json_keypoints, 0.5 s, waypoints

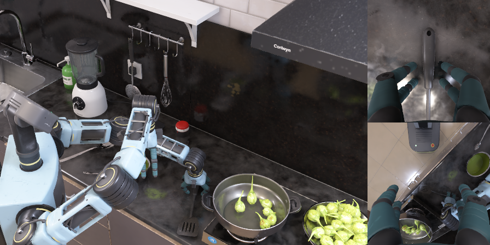R 406 62 334, 0 0 -100, 0 100 0, 112, tips 19 -66 131, 19 66 131, -19 66 131, -19 -66 131. L 608 216 20, 9 27 -96, 95 -32 0, 45, tips 19 31 131, 19 -30 131, -19 -30 131, -19 30 131. Camera 324 -1114 1372, 14 79 -60, 99 -16 1
{"right": {"points": [406.4, 61.9, 454.3, 406.2, -3.9, 334.3, 406.3, 127.8, 334.4], "thumb": [18.6, -65.8, 131.2], "index": [18.6, 65.7, 131.2], "middle": [-18.6, 65.7, 131.2], "ring": [-18.6, -65.7, 131.2]}, "left": {"points": [596.3, 183.4, 135.2, 638.4, 205.9, 20.4, 576.7, 226.6, 20.3], "thumb": [18.6, 30.9, 130.9], "index": [18.6, -30.5, 131.1], "middle": [-18.6, -29.8, 130.7], "ring": [-18.6, 30.1, 130.8]}}

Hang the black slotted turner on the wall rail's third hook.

{"right": {"points": [407.4, 62.1, 454.1, 407.2, -3.7, 334.1, 407.3, 128.0, 334.2]}, "left": {"points": [597.0, 183.5, 138.1, 639.2, 206.3, 23.3, 576.9, 227.3, 23.3], "thumb": [18.6, 31.1, 131.0], "index": [18.6, -30.9, 131.2], "middle": [-18.6, -32.1, 131.0], "ring": [-18.6, 32.3, 131.2]}}
